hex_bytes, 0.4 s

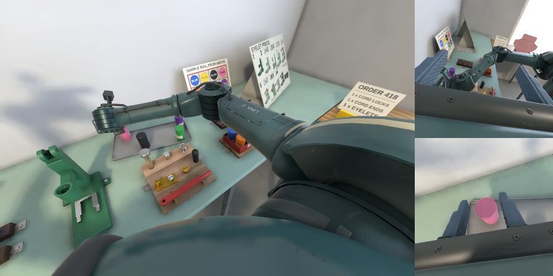R -362 369 456, -42 61 67, 85 1 53, 48. L -399 36 210, 82 7 57, 58 -7 -82, 110. Base. Head -36 45. Camera 467, 0 70 71, 100 0 0

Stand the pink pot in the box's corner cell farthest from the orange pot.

76D7FE8727D280A7F18FC800800800800800800000800800800800800
